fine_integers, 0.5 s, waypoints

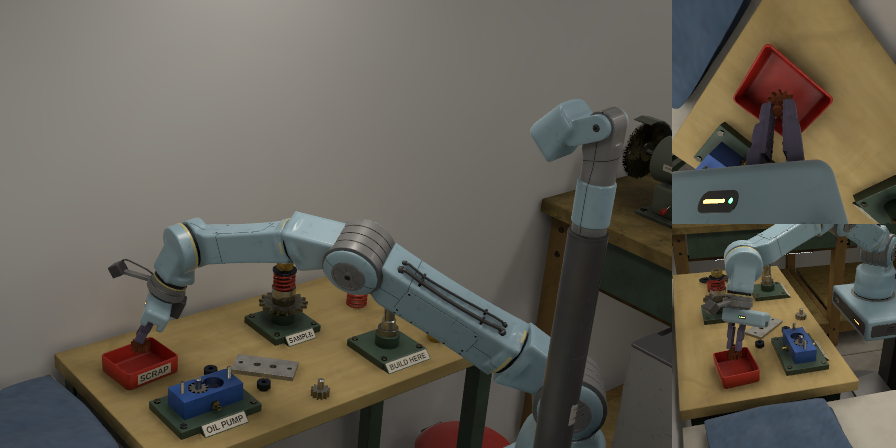R 664 447 78, 24 35 -90, 82 -57 -1, 10. Base. Camera -824 1228 1029, 71 -58 -40, -61 -79 6
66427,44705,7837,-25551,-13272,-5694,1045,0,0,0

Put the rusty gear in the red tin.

66437,44703,5956,-25539,-13270,-5698,0,-2,0,0
